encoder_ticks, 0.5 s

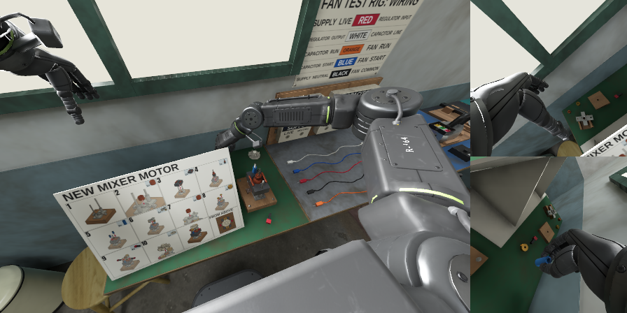R joints 97 46 -110 100 105 -38 -46, 536 -117 942, 25 -6 -97, 7 100 -4, 7, tips 12 28 104, 20 48 105, 5 48 104, -8 35 48, -18 35 43. L joints 150 44 -124 109 100 -68 58, 499 177 1219, 0 0 -100, -100 0 0, 81, tips 13 10 103, 18 -89 104, 3 -90 105, -11 -90 102, -24 -88 86. Torso joints 722. Base. Camera 129 -24 1390, 63 -20 -75, -31 -95 0
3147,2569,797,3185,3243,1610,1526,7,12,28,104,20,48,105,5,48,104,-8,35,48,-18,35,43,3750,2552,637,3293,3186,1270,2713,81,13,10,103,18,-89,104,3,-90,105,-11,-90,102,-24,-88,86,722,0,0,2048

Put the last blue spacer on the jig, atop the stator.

3236,2813,858,3380,3393,1406,1308,0,14,39,101,19,42,103,5,44,103,-8,35,48,-18,35,43,3749,2552,636,3294,3184,1271,2715,81,13,10,103,18,-89,104,3,-90,105,-11,-90,102,-24,-88,86,723,0,0,2048
